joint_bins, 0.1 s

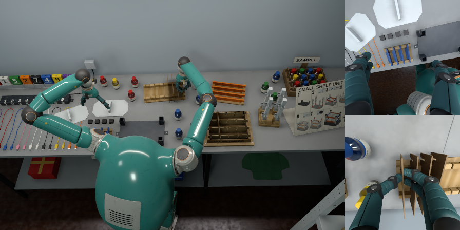R joints 124 40 -81 57 103 -91 -66, 641 -77 77, -3 5 -100, -34 94 6, 0, tips 0 -7 145, 12 8 146, -12 7 147. L joints 75 132 -11 126 -41 98 -49, 295 326 248, 0 0 -100, 0 -100 0, 126, tips 0 75 145, 12 -74 147, -12 -74 147. Torso joints 347. Base. Camera -523 -407 1551, 54 19 -82, 26 -96 -5

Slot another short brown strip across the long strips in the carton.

134 128 131 124 129 120 126 0 128 128 128 128 128 128 128 128 128 128 128 128 128 128 128 128 255 128 128 128 128 128 128 128 128 128 128 128 128 128
